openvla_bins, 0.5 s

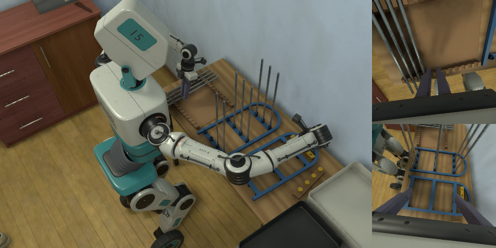R 395 82 1482, -21 17 96, 86 -43 27, 128. L -8 -147 1915, -9 74 66, 52 60 -61, 15. Base. Camera 2189, -8 -63 -78

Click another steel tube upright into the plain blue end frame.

128 128 128 128 128 128 255 106 122 150 114 94 144 30 128 128 128
